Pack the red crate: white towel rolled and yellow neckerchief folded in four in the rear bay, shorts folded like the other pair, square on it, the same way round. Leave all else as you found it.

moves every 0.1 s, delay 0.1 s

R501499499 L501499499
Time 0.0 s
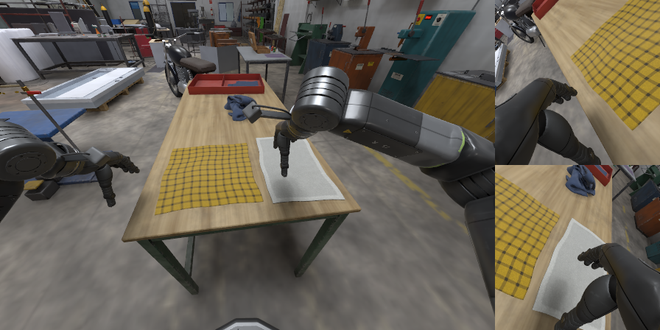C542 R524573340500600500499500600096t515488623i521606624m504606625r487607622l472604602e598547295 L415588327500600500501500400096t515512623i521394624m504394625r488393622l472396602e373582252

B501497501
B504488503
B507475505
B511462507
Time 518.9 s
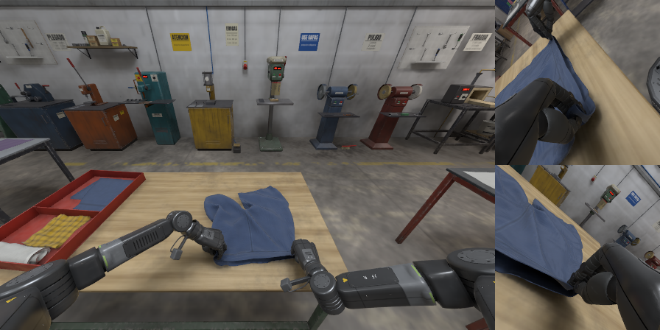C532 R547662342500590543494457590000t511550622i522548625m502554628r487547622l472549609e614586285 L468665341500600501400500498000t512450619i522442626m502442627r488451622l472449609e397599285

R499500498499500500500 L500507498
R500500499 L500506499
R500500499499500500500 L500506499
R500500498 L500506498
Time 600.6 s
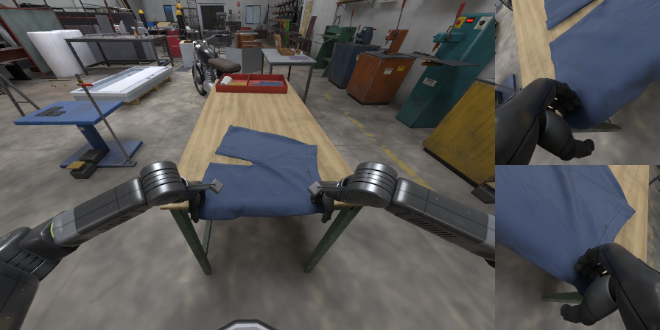C542 R558614326500599487497513599058t515510624i521584626m504583625r488583622l472586610e625574266 L462614326500599486503486401058t515490624i521417625m504417625r488417622l473415609e392586278

R500498495516500500500 L499498492517500500500
R499499497517500501500 L499499493517500501500i500501500
R499502498516500501500m500501500 L500501496516500501500m500501500
R499503499516500500500 L500503497516500500500i499501500
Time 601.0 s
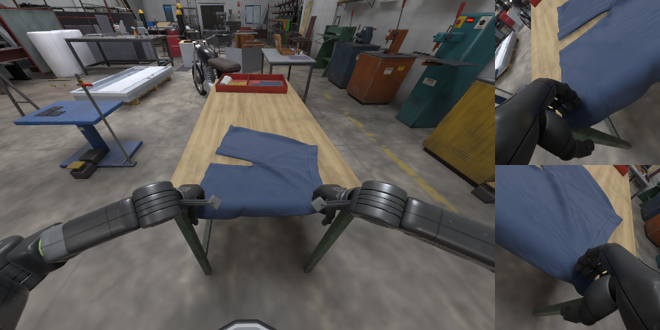C542 R558614324500600505498495600057t515510624i521583626m504582625r488583622l472586610e628575260 L462614324500600505503505400059t515490624i522416626m504416625r488417622l473415609e389588274

R500503499516500500500 L500505496515500500500e492506487
R499503498516500501500 L499504496515500500500
R499504498516500501500 L500503496516500500500
R499504498515500500500 L500504496516500500500
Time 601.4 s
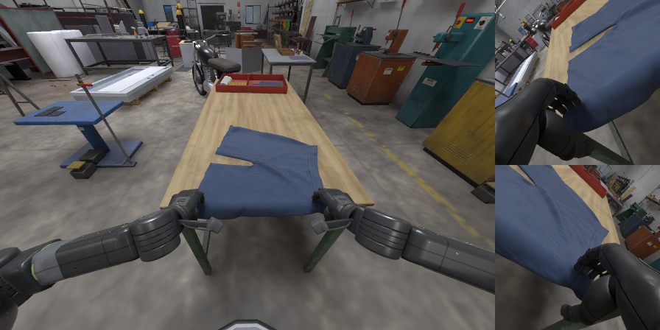C542 R558615325500597524498476597058t515510624i521583626m504583625r488583622l472586610e630576253 L462615324499597524502524403058t515490624i521417626m504417625r488417622l473415609e387591269

R499505500516500500500 L500506498516500500500
R499507502516500500500 L500508501516500500500
R499509503517500500500 L499510503516500501500
R499509504517500500500e498512494 L499510503517500501500e499510488
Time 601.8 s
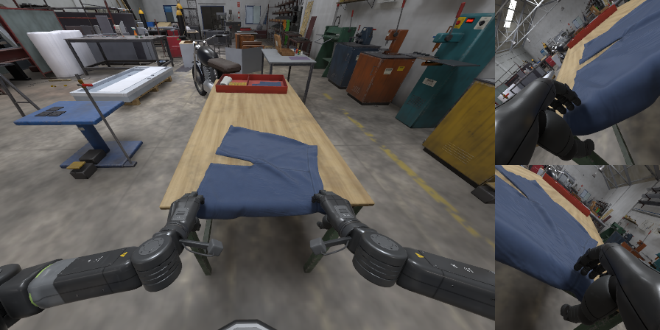C542 R558618326499588547498453588058t515510624i521583626m504583625r488583622l472586610e631580249 L462618324499588547502547412058t515490624i521417626m504417625r488417622l473415609e385595263

R499509504517500500500 L499510503517500500500
R499508504516500500500 L499510504517500500500
R499507503515500501500 L499509503515500500500
R499502502514500501500 L500503502513500500500
